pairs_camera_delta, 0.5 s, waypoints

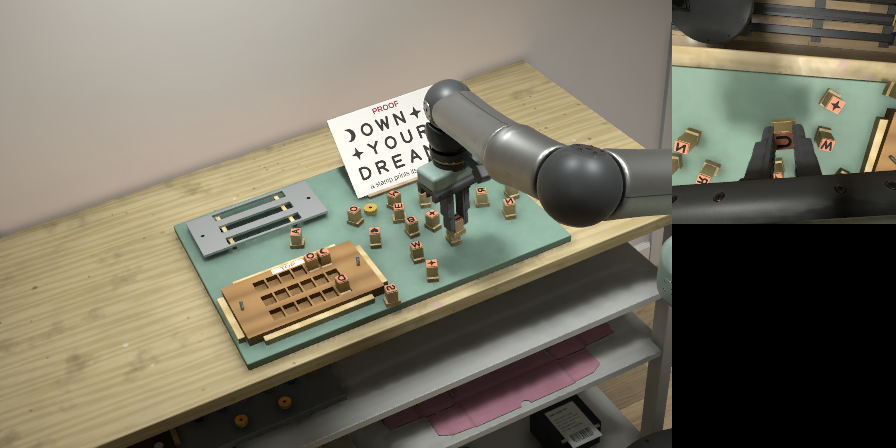R 200 -8 1617, 12 78 61, -83 42 -37, 17. Base. Camera 1107, -12 -78 -61

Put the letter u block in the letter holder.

position x=-123 y=+27 z=-14 rotation rx=-5.1 ry=-30.9 rz=-23.6 grip=-17 | base forward=+0 left=+0 turn_left=+0.0
